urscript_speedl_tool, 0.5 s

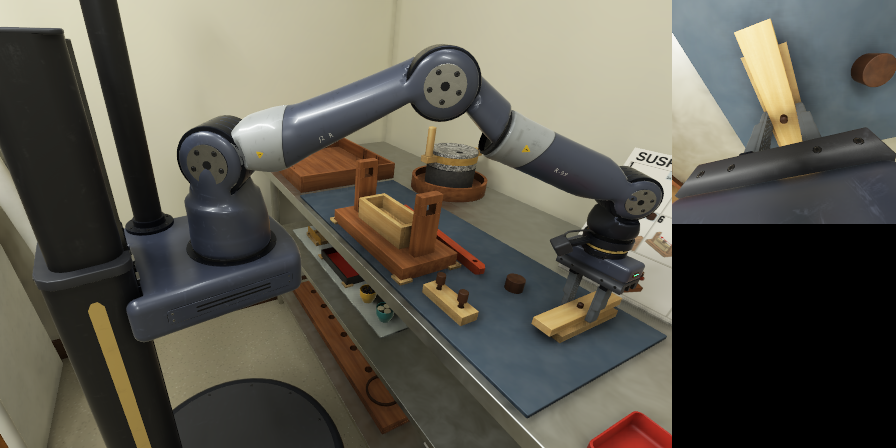R 451 432 530, 0 100 0, -44 0 90, 35. Base. Camera 471, 1 46 89, 100 -2 0

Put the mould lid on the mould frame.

speedl(in_tool([0.003, 0.025, -0.098, 0.00, 0.00, 0.11]), a=5)
rq_move(195)
set_base([0.000, 0.000, 0.000])
